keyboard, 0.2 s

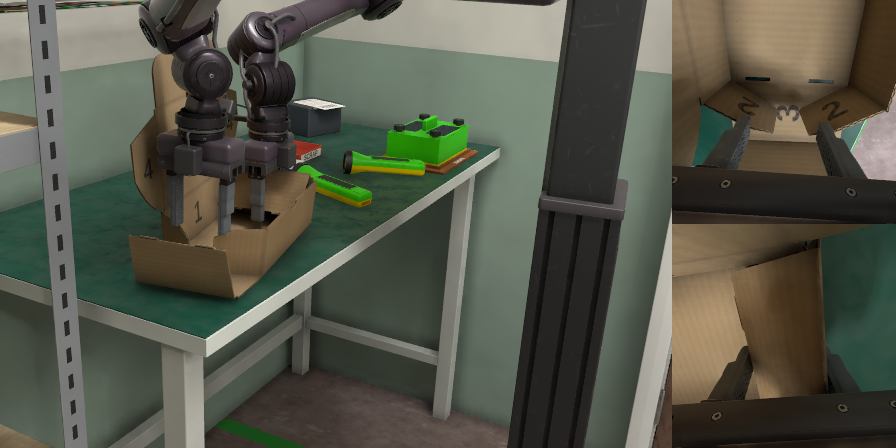R -98 420 1253, -1 100 2, 34 -1 94, 58. L -174 373 1043, -2 100 -1, 94 2 -34, 64. Base. Camera 458, 1 33 94, 100 -4 0

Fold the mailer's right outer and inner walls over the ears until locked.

R> a2 f1 w1 i1 j1 x2 L> d1 r2 w2 z2
